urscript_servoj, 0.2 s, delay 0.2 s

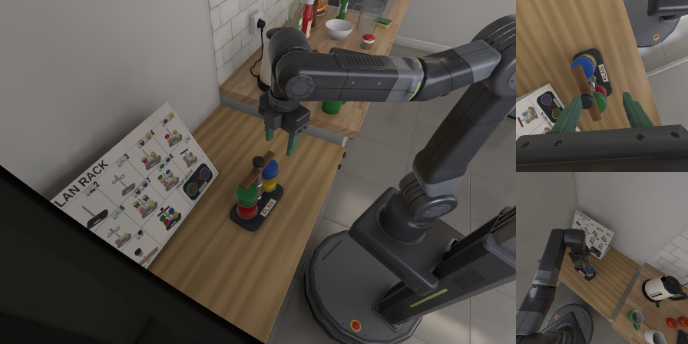R joints -53 17 68 0 94 141, 379 316 289, 0 0 -100, -100 -4 0, 60. Torso joints 370. Camera 76 671 757, 45 -42 -78, -67 -74 2
servoj([-0.9269, 0.3027, 1.1943, -0.0042, 1.6433, 2.4587])
rq_move(115)
set_torso([0.370])

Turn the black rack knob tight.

servoj([-0.9329, 0.2590, 1.2237, -0.0036, 1.6610, 2.4643])
